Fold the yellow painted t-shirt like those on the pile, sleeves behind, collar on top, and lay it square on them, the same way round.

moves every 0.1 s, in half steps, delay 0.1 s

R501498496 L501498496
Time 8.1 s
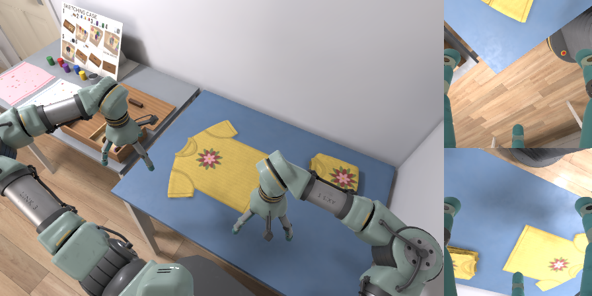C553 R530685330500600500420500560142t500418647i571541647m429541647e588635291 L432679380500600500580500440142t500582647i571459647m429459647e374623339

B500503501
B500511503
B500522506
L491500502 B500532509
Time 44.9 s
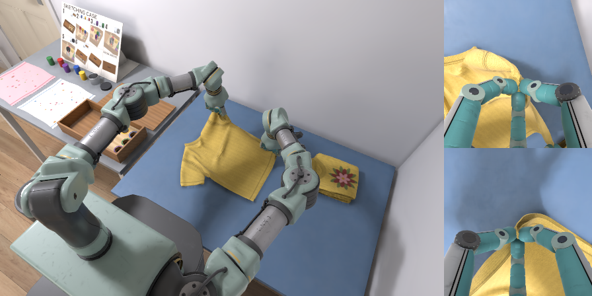C553 R553729425514596524452528417002t500490643i507504643m493504643e551660341 L499713462513596524547472584002t500510643i507496643m491496643e430656412

hold
hold
hold
hold
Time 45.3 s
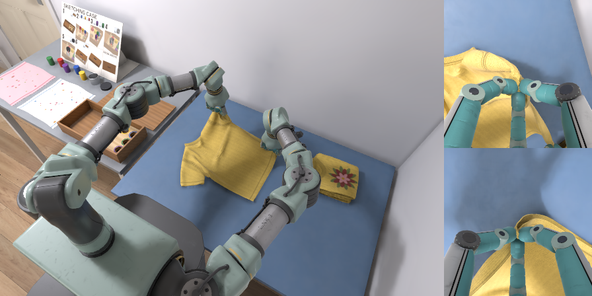C553 R554729425514596524452528417002t500490643i507504643m493504643e551660341 L499713462513596524547472584002t500510643i507496643m491496643e429656413

hold
L498500498
R498506498e493516507 L496508497e509514496
R499522496e493530507 L497522495e511532496
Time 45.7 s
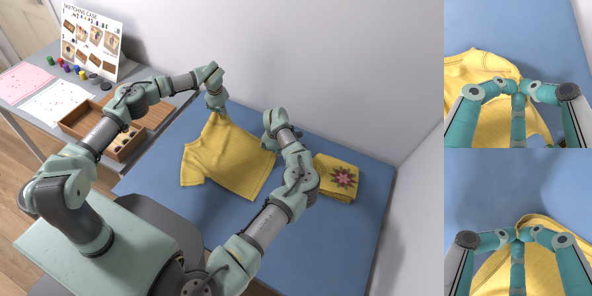C553 R554730426514596524452528417002t500490643i507504643m493504643e551660341 L499714462513596524547472584002t500510643i507496643m491496643e429656412

R499542496e493548507 L497540495e511548496
R499552496e493558507 L497552495e511556496
R498554498e493560507 L498554498e511558496
R498546498e493556505 L498546498e511554494
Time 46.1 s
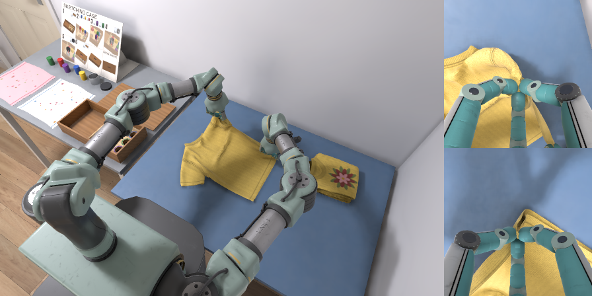C553 R554738425514596524452528417002t500490643i507504643m493504643e551666341 L499721462513596524547472584002t500510643i507496643m491496643e429662412

R498530498e493542507 L496530497e509540496
Re493524507 Le509522496
Re493510505 Le511508496
hold
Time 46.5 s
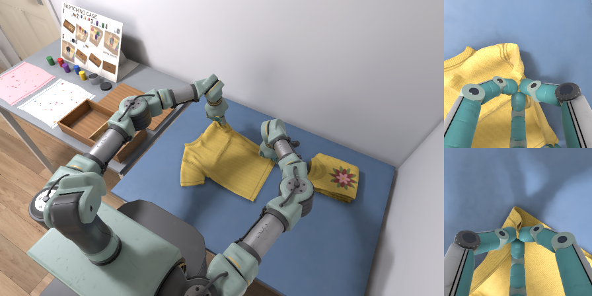C553 R554743425514596524452528417002t500490643i507504643m493504643e551674341 L499727462513596524547472584002t500510643i507496643m491496643e429669413

hold
hold
R500498498 L502502500502500498500
R502498500502500498500 L504506503
R502498500 L507510507505500497500
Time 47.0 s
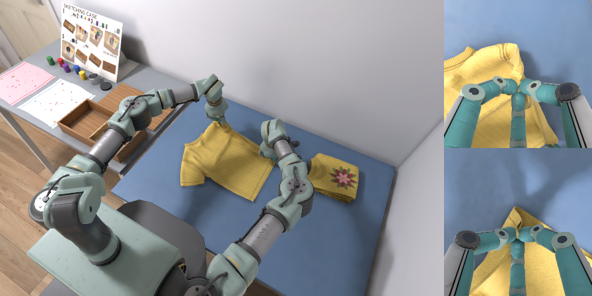C553 R554743425514596524452528417002t500490643i507504643m493504643e551674341 L499727462514596525547472583002t500510643i507496643m491496643e429669412

R504500501502500498500 L508512510507500495500
R506500503504500499500 L510514512509500496500
R506500503505500497500 L510518512509500494500
R507500503505500497500 L512518514511500494500
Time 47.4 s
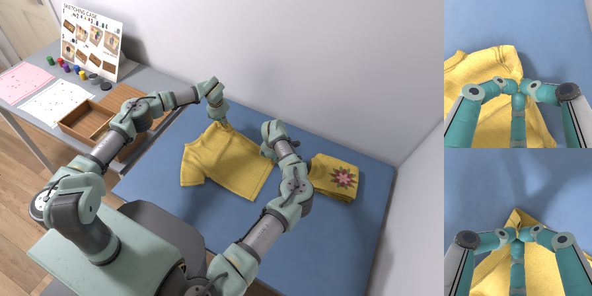C553 R555743426514595526452530417002t500490643i507504643m493504643e551674341 L501729465516595528547468582002t500510643i507496643m491496643e430671412

R507500505505500497500m523487482 L511520516511500494500
R507500505505500497500 L513520517511500494500
R507500505505500497500 L513522517511500494500
R507500505505500497500 L515522517512500492500
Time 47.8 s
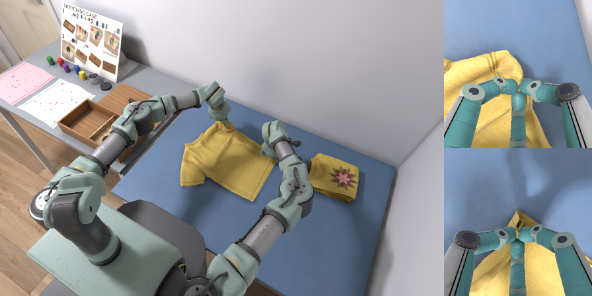C553 R556744428516594529453533418002t500490643i507504643m493504643e551675341 L504733468519592534545461580002t500510643i507496643m491496643e432675411

R507500505505500497500 L513522519512500492500
R507500505505500497500 L513522517512500492500
R507500505505500497500 L513520517511500494500
R507500503505500497500 L514520515511500494500
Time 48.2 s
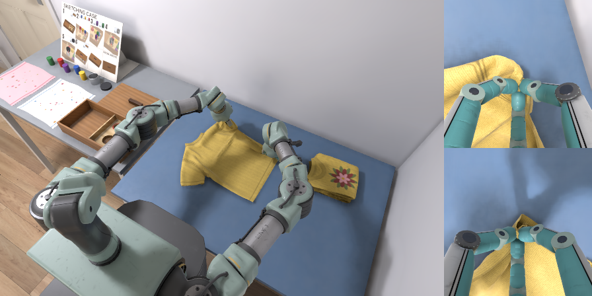C553 R558744429518593531454536419002t500490643i507504643m493503643e551676341 L507737472523589540544454577002t500510643i507496643m492496643e433679410

R507500503505500497500 L514518515511500494500
R507500503505500497500 L510516512509500494500
R506500503 L508514512509500496500
R504498503504500499500 L506510509507500495500
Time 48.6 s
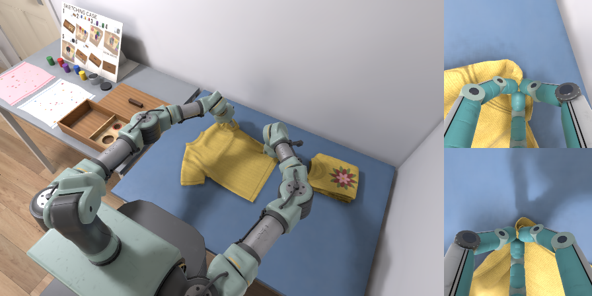C553 R560745431520592534454539420002t500490643i507504643m493503643e551677341 L510741476526585546542448574002t500510643i507496643m492496643e436683409

R502498500 L505508507507500497500
hold
L498500498
R498496498
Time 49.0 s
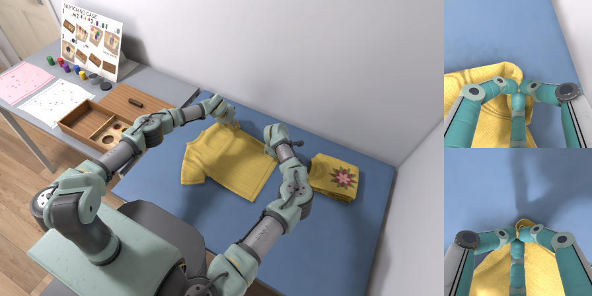C553 R561745431520591535455540421002t500490643i507504643m493503643e551677341 L511744478527583549541444572002t500510643i507496643m492496643e438685407

hold
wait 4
L495496493
hold
hold
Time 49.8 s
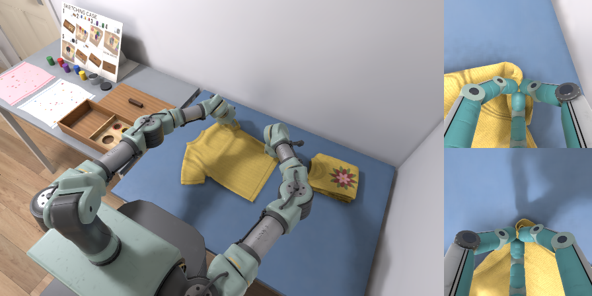C553 R561745431520591535454541421002t500490643i507504643m493503643e551677341 L512744478528583549541444572002t500510643i507496643m492496643e438685407

hold
R496494497 L495488495
L495482495
R496492497 L493476495
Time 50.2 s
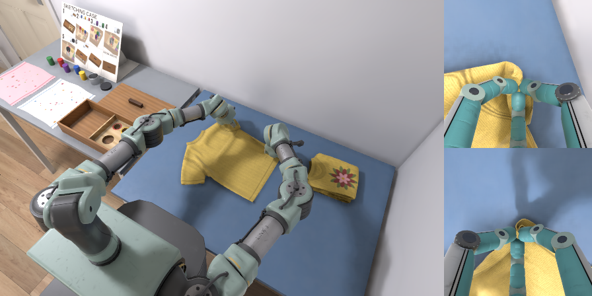C553 R561745431520591535454540421002t500490643i507504643m493503643e551677341 L511743478528583549541444572002t500510643i507496643m492496643e438685407

R497490495500500498500 L491476492498500500500
R496490497 L489472492
R496490497502500498500 L490470490
R496490497 L490468488
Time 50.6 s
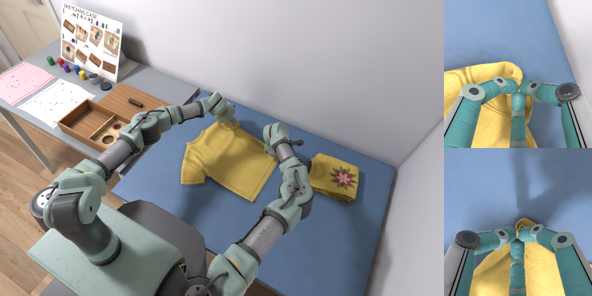C553 R560744431521591535455541421002t500490643i507504643m493503643e551677340 L511740477528583548541444572002t500510643i507496643m492496643e436683409

R497490495 L488470488
R495490495 L486470485498502502500
R495490495 L485470485
R495490493502500498500 L485470481
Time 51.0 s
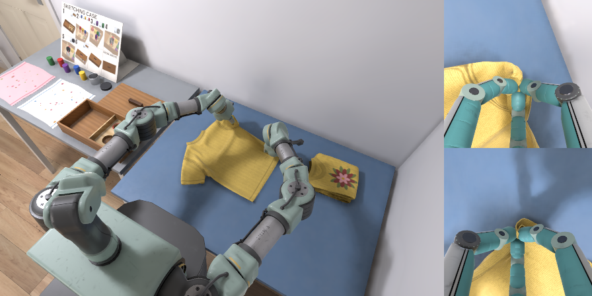C553 R560743431521591536455542421002t500490643i507504643m493503643e552676340 L509735476528583548541445572002t500510643i507496643m492496643e432680411

R495492493 L484472477
R496492491502500498500 L480472474
R494492491502500498500 L477472469498500502500
R492492488502500498500 L474476465
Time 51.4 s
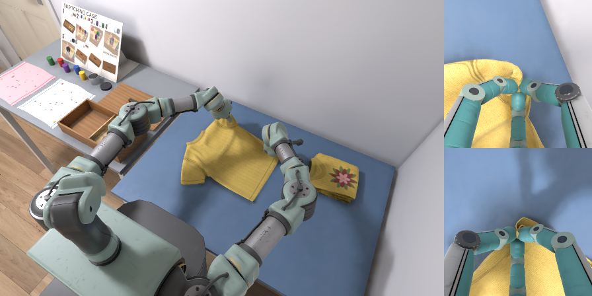C553 R559742431521590537455543422002t500490643i507504643m493503643e553675339 L507730472528584547542445572002t500510643i507496643m492496643e426676414

R490494486502500498500 L475478461
R490494486502500498500 L473480458
R492496486504500499500 L473486458
R490496486504500499500 L472494456498500502500
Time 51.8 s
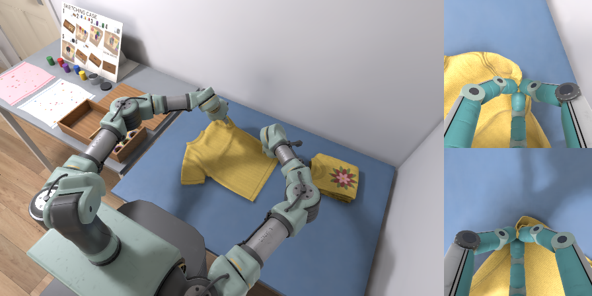C553 R558741429522590538456544422002t500490643i507504643m493503643e555674337 L502726466527584546542446573002t500510643i507496643m492496643e419673416

R491498484 L474500454496500501500
R491500484502500498500 L472508454
R491502484502500498500 L472512452496500501500
R489502484 L472518454
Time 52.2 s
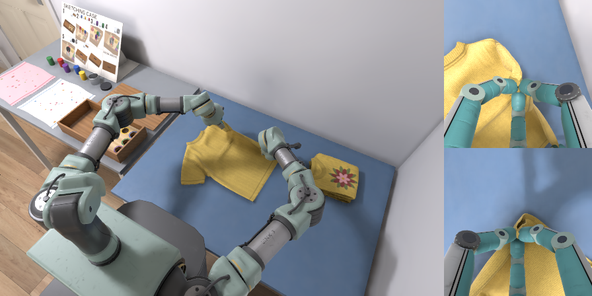C553 R557741427523589540456546423002t500490643i507504643m493503643e557674335 L498727458527585545542448574002t500510643i507496643m492496643e413672418

R489504484502500498500 L476520455498500502500
R491504484502500498500 L477522459498500502500
R492504486502500498500 L480524464498500502500
R492504486502500498500 L482524468
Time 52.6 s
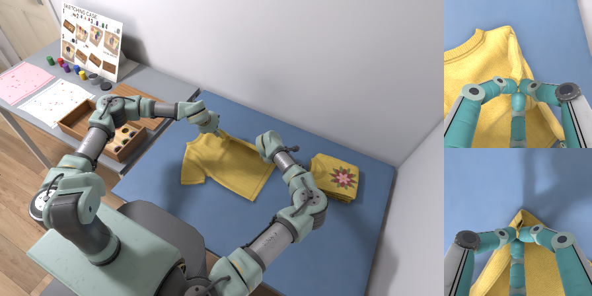C553 R555742424524588542456548424002t500490643i507504643m493503643e559674333 L493730451526586544543449575002t500510643i507496643m492496643e408673418

R492504488 L483526470
R492506488 L484528475
R494506489 L486528477
R496506491 L488528479
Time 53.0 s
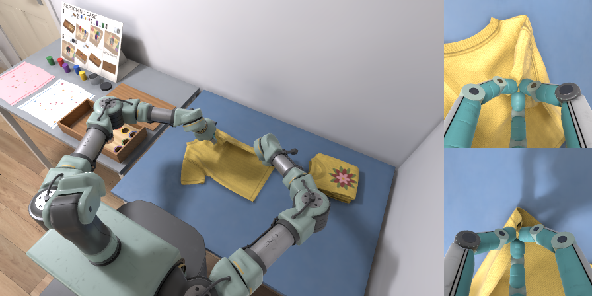C553 R554743422524587542457549424002t500490643i507504643m493503643e560675331 L490736445526587543543450575002t500510643i507496643m492496643e405676419

R496506491502500498500 L490528480
R496504491 L491528484
R496504491 L492526486
R497502493 L492522488
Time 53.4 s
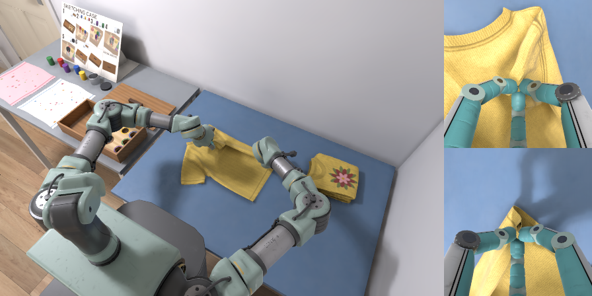C553 R554745421525587543457550425002t500490643i507504643m493503643e560676330 L489741442525587543543450575002t500510643i507496643m492496643e404679418

R497504495 L494518489
hold
L499504496
R498496498
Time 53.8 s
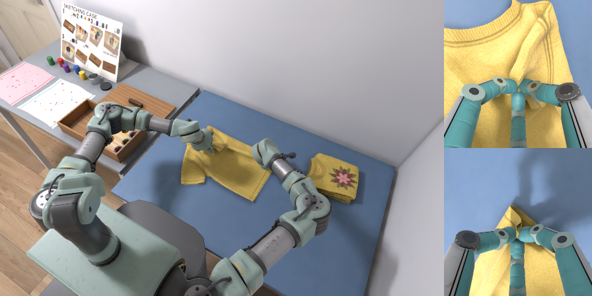C553 R553746420525587543457550425002t500490643i507504643m493503643e561677330 L488745441525587543543450575002t500510643i507496643m492496643e403682418

hold
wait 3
L500498500
L502498500
hold
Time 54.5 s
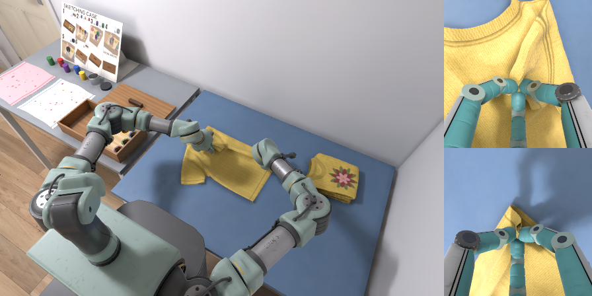C553 R553746420525587543457550425002t500490643i507504643m493503643e561676330 L488745441525587543543450575002t500510643i507496643m492496643e403682418

hold
hold
R497500495 L498500498
R497504493 L497502495502498502500
R497504493 L497504495
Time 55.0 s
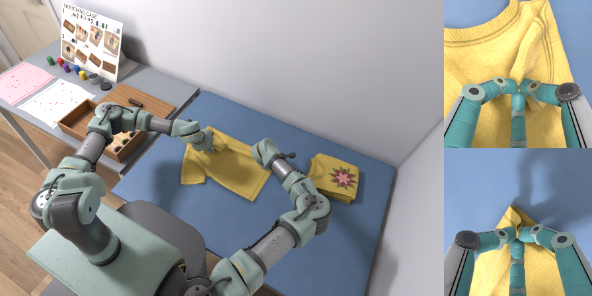C553 R553746420525587543457550425002t500490643i507504643m493503643e561676330 L488745441525587543543450575002t500510643i507496643m492496643e404682418

R497502495 Lm524513482
R497500495t500513493i483491488m517491488 L499500496500500500500t500488493i483509488m518510488
Rt500499500i498499498m502500499 Lt500500499i498500498m503501498
Rt500490503i510506503m490506503 Lt500510503i510494503m491494503
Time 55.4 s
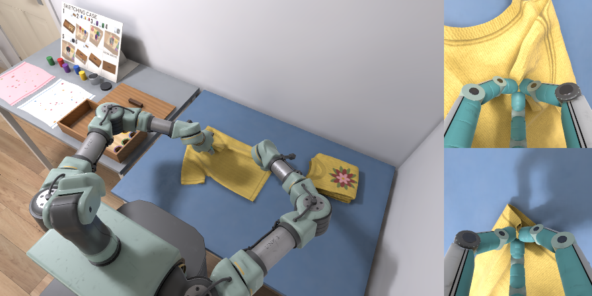C553 R553747420525587543457550425002t500490643i507504643m493503643e561677330 L488746441524587544543450575002t500510643i507496643m491496643e404682418

Rt500490503i511506503m489507503 L496496497t500510503i511493503m490494503
R497496495t500487503i514508504m485509504 L497496495t500514503i514491503m486491503
R497494495t500494501i507504502m493505502 L497494495t500506501i507495502m493496502
R497492493t500495500i505503500m495503500 L497494495t500505501i505497501m495497501
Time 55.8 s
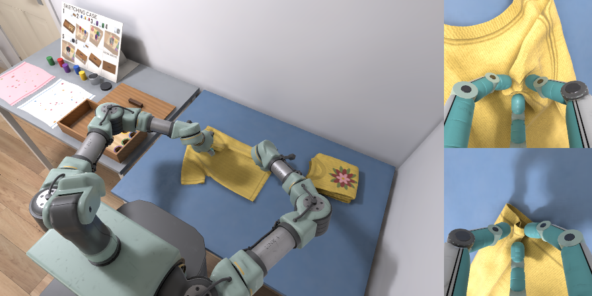C553 R553747419525587543457550425028t500477647i519511647m481511646e561677330 L488746440524587544543450575029t500523647i519489646m480489646e404682418

R497492493t500497500i503502500m497502500 L497492495t500503500i503498500m497498500
R495488493t500497500i503502500 L495490493
R496486491t500497500i503502500m497502500 L496486491t500503500i503499500m498499500
R494480491 L494480489i502499500m498499500
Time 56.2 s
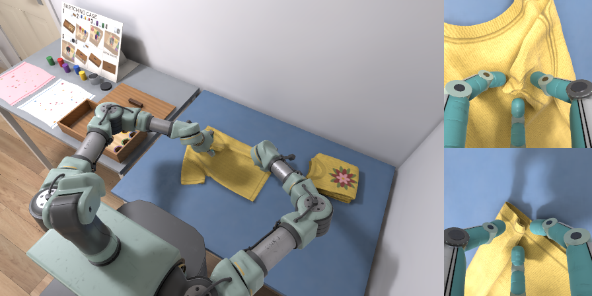C553 R552746419525587543457550425036t500474647i523513647m477513646e561676329 L487746440524587544543450575037t500526647i523487646m477487647e404682418

R494478489 L494476489
R492472486 L492472486
R491470484 L490468486
R491464482 L489466482
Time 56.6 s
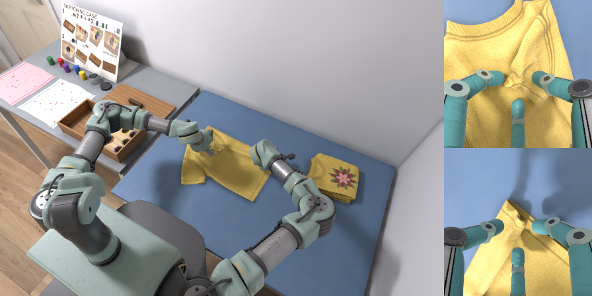C553 R551743417525587543457550425041t500472647i525514647m475514646e562674328 L486742438524587544543450575040t500528647i525486647m475486647e403679419

R489464482 L489464482
R492474486 L492474486
hold
hold
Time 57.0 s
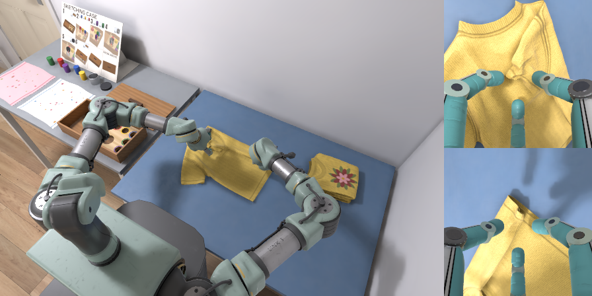C553 R550737414525586543457550425041t500472647i525514647m475514646e564670326 L485737435525587544543450575041t500528647i525486647m475486647e401676419

R498498498
hold
R497496495 L499496496
R496490491498500502500 L496490491498500502500
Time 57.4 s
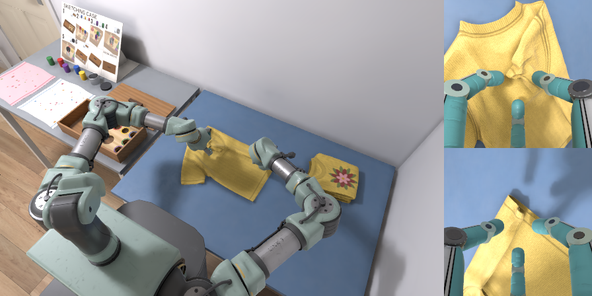C553 R550737414525587543457550425041t500472647i525514647m475514646e564670326 L485737435524587544543450575041t500528647i525486647m475486647e401676419

R491486484495500503500 L493484484493500503500
R486480477493500507500 L490476480491500504500
R483476472491500506500 L487474473489500506500
R480472468486500508500 L484472468486500508500
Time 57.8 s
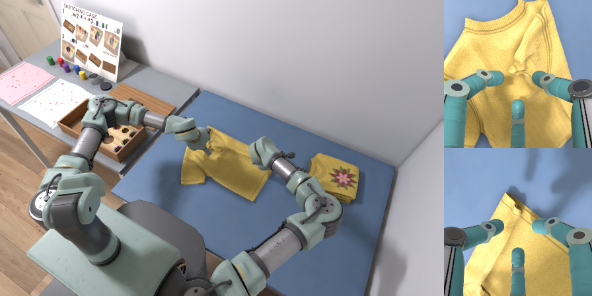C553 R548736412523588541456547424041t500472647i525514647m475514646e564669325 L484735433523588541544453577041t500528647i525486647m475486647e401674419

R476472465484500507500 L482470464486500508500
R475472461484500509500 L481470462484500509500
R471472458484500509500 L479472459484500509500
R470476454482500511500 L478476457482500509500
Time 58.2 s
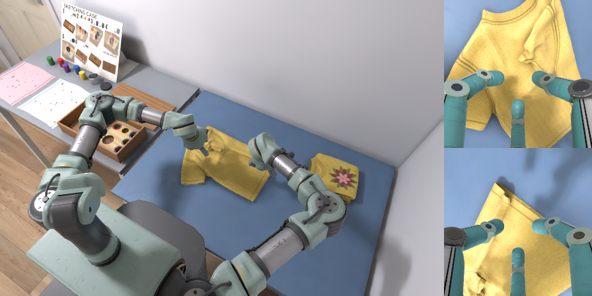C553 R545731406519592533454539420041t500472647i525514647m475514646e565664324 L481730427519592533546462580041t500528647i525486647m475486647e400670419

R470480454482500511500 L476480455482500511500
R470488452482500511500 L476486455482500511500
R470492452482500511500 L476490455482500511500
R470496452482500511500 L476496453482500511500
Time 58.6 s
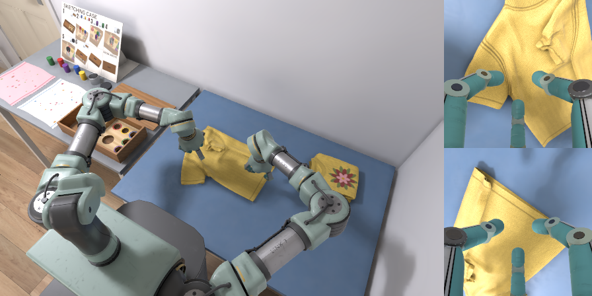C553 R539728398513596523452527416041t500472647i525514647m475514646e565661323 L477727419513596523548474584041t500528647i525486647m475486647e400667419

R470496454482500511500 L476496453482500511500
R470498456482500511500 L476498455482500511500
R471498458482500511500 L477498459482500509500
R473498460484500509500 L479498461484500509500
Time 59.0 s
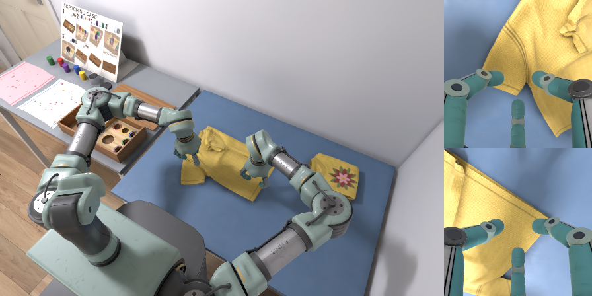C553 R534728389506599512451514414041t500472647i525514647m475514646e566660322 L472726411507599512549486586041t500528647i525486647m475486647e400666419

R476498463486500508500 L480498464486500508500
R480498468489500506500 L484498468488500508500
R485498473491500504500 L484498475489500506500
R489498484493500503500 L489496484
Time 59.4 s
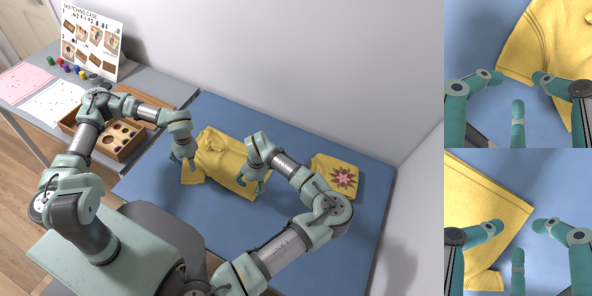C553 R529728383501600503450504413041t500472647i525514647m475514646e566659322 L469727404502600503549496587041t500528647i525486647m475486647e400666419

hold
hold
L500498498
hold
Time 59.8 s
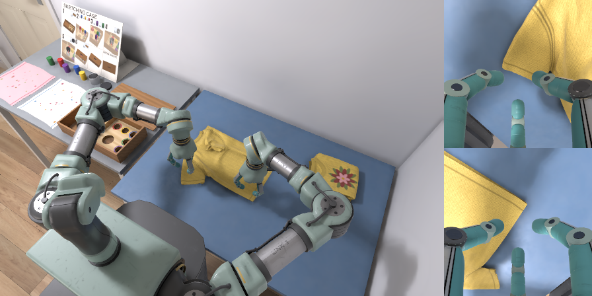C553 R528728381500600500450500413041t500472647i525514647m475514646e566659322 L467726402500600500549500587041t500528647i525486647m475486647e399667419

hold
R498496498
R498500498 L498502498
R498508498 L498508498
R498516498 L499518496
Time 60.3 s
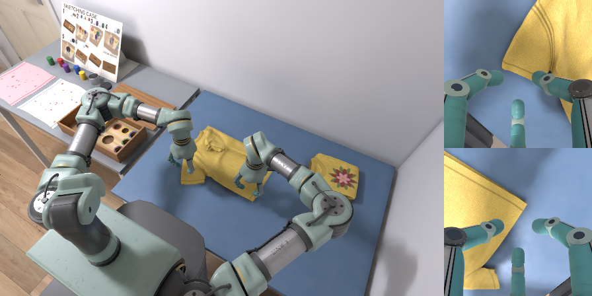C553 R528728381500600500450500413041t500472647i525514647m475514646e566659322 L468727402500600500549500587041t500528647i525486647m475486647e399667419

R498524498 L499526496
R498528500 L499532494
R498532500 L497536493
R498536500 L497538493
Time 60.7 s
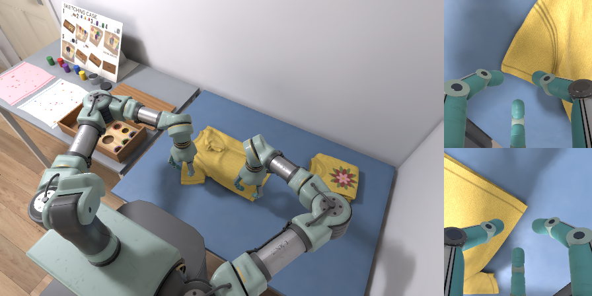C553 R528733381500600500450500413041t500472647i525514647m475514646e566663322 L468732402500600500549500587041t500528647i525486647m475486647e400671419

R498538500 L497540493
R498538500500498500500 L499540494
R498536498 L500540492
R498534500 L499538494
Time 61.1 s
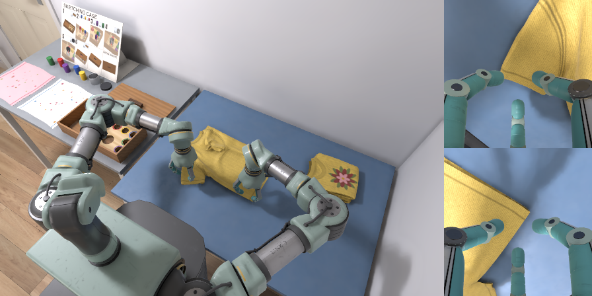C553 R528739381500600500450500413041t500472647i525514647m475514646e566666323 L467739401500600500549500587041t500528647i525486647m475486647e400675419

R498532500 L499536494
R498528500 L499532494
R498524498 L499526496
R498516498 L499518496
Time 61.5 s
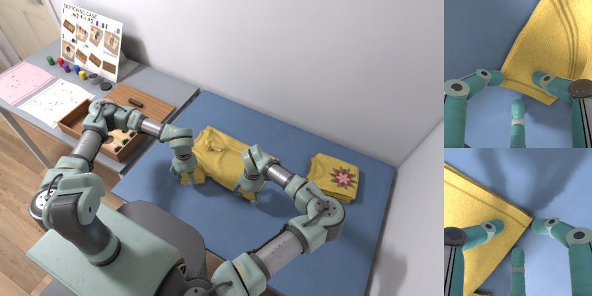C553 R528745381500600500451500413041t500472647i525514647m475514646e565670324 L468746400500600500549500587041t500528647i525486647m475486647e400679419

hold
hold
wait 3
R500498500
hold
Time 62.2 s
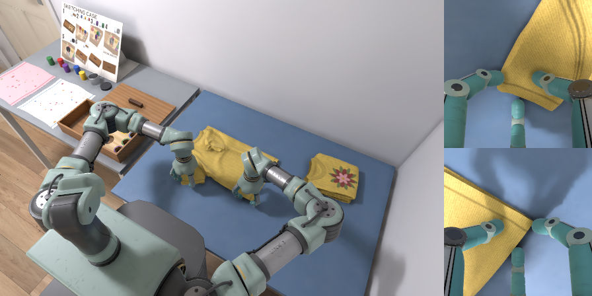C553 R528748381500600500451500413041t500472647i525514647m475514646e565672324 L468748400500600500549500587041t500528647i525486647m475486647e400681419

hold
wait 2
R498500498 L498500498
R498502498 L498502498
R498506498 L498504498
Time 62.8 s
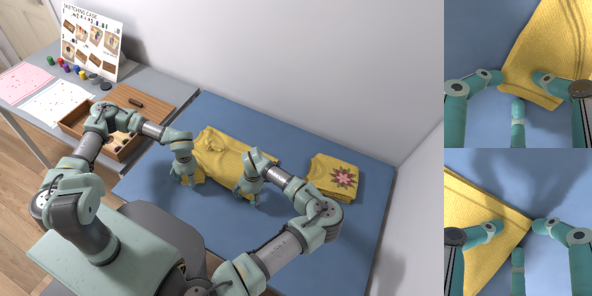C553 R528748381500600500451500413041t500472647i525514647m475514646e565672324 L468748400500600500549500587041t500528647i525486647m475486647e400681419

R500506498 L498506500
R500506498 L498506500
R498506498 L498508498t500501500
L498506498
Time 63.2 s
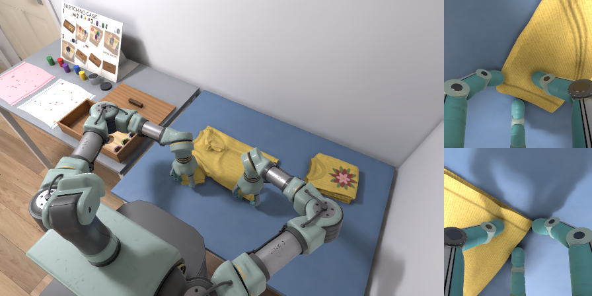C553 R528749381500600500451500413040t500472646i525514647m475514646e565673324 L468749400500600500549500587040t500528647i525486646m475486647e400681419

R498504498t500499501
Rt500498501 L498504498
Lt500502500
hold
Li501499501
Lt500502501
Rt500497501
hold
Rt500498501 Lt500499501i499500501m502501500
Rt500505499i492496498m507496498 Lt500495499i492505497m509505497
